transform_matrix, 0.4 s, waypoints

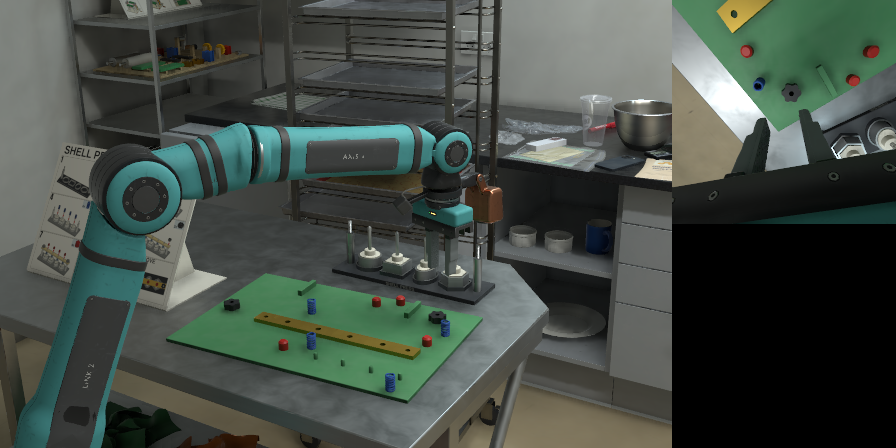R 821 -88 132, 0 0 -100, -11 99 0, 34. Camera -188 -1311 799, 50 79 -35, 84 -55 -3
matrix: -0.994 -0.108 0.002 0.821 -0.108 0.994 0.003 -0.088 -0.002 0.002 -1.000 0.132; gripper: 0.034

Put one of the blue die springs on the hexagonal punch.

matrix: -0.989 -0.148 -0.002 0.799 -0.148 0.989 0.004 -0.127 0.001 0.005 -1.000 0.082
